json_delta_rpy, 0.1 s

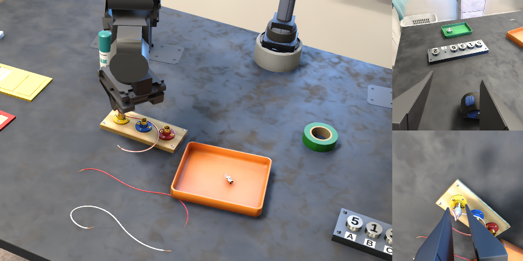R 310 -246 48, 1 -1 -100, -71 71 -1, 25. L 297 334 105, 83 -37 -42, -48 -86 -19, 75. Camera 1079 53 705, -74 -15 -66, -25 97 6

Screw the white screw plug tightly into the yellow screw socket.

{"right": {"position": {"x": 0.7, "y": -0.5, "z": 0.0}, "rotation": {"roll": -0.1, "pitch": 0.2, "yaw": 12.3}}}
